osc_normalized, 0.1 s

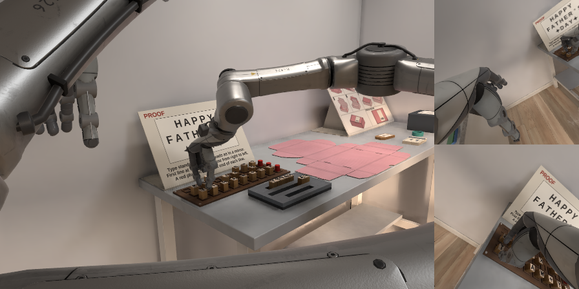R 779 -29 53, 0 0 -100, 100 -6 0, 10, tips 16 32 134, 16 69 136, 7 47 80, -11 43 71. L 585 336 280, 0 0 -100, -100 0 0, 104, tips 9 10 133, 25 -112 135, 6 -113 135, -11 -113 131. Base. Camera 142 495 364, 72 -65 -25, -68 -73 -5

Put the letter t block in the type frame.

[0.020, 0.001, -0.019, 0.000, 0.000, 0.000, 0.81, 0.000, 0.000, 0.000, 0.000, 0.000, 0.000, 0.000, 0.000, 0.000, 0.000, 0.000, 0.000, 0.000, 0.000, 0.000, 0.000, 0.000, 0.000, -1.00, 0.000, 0.000, 0.000, 0.000, 0.000, 0.000, 0.000, 0.000, 0.000, 0.000, 0.000, 0.000, 0.000, 0.000, 0.000]
